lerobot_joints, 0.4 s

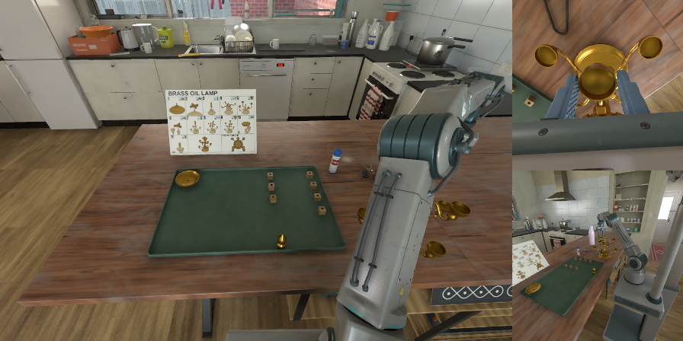R joints 19 41 -38 61 24 87 -14, 528 -375 1122, -3 3 -100, -63 -78 0, 43. Torso joints 521. Base. Camera 8 149 1542, 76 0 -65, -1 -100 0
{"j1.pos": 19.4, "j2.pos": 40.7, "j3.pos": -38.3, "j4.pos": 61.2, "j5.pos": 23.6, "j6.pos": 87.4, "j7.pos": -13.6, "grip.pos": 39, "t1.pos": 521.1, "forward.pos": 0.0, "left.pos": 0.0, "turn_left.pos": 0.0}

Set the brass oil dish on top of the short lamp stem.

{"j1.pos": 19.6, "j2.pos": 40.3, "j3.pos": -38.3, "j4.pos": 59.4, "j5.pos": 23.4, "j6.pos": 89.4, "j7.pos": -13.1, "grip.pos": 51, "t1.pos": 521.1, "forward.pos": 0.0, "left.pos": 0.0, "turn_left.pos": 0.0}
